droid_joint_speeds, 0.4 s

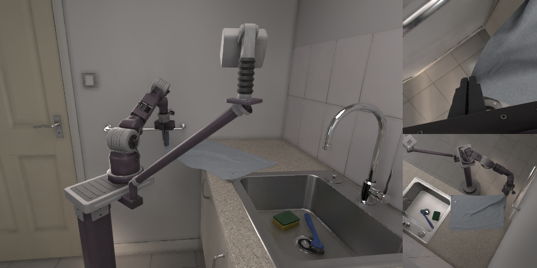R joints -18 57 38 75 -42 56 41, 571 282 935, 10 2 -99, 39 -92 2, 1. Camera -315 -684 1359, 76 60 -27, 62 -78 2

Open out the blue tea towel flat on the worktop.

[0.31, -0.39, 0.13, 0.13, 0.23, 0.21, -0.07, 1.00]
